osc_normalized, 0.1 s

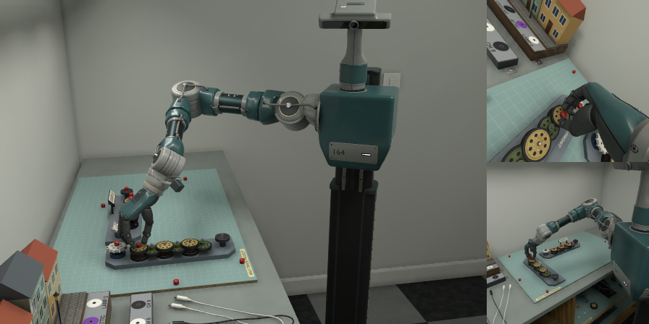R 447 -485 72, 0 0 -100, 77 -63 0, 15, tips 15 31 124, 24 61 126, 7 60 125, -10 41 62, -22 40 56. Base. Camera 1489 213 702, -89 -34 -32, -35 94 -1

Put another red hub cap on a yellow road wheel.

[0.001, 0.004, 0.032, 0.000, 0.000, 0.000, 0.52, 0.000, 0.000, 0.000, 0.000, 0.000, 0.000, 0.000, 0.000, 0.000, 0.000, 0.000, 0.000, 0.000, 0.000, 0.000, 0.000, 0.000, 0.000]
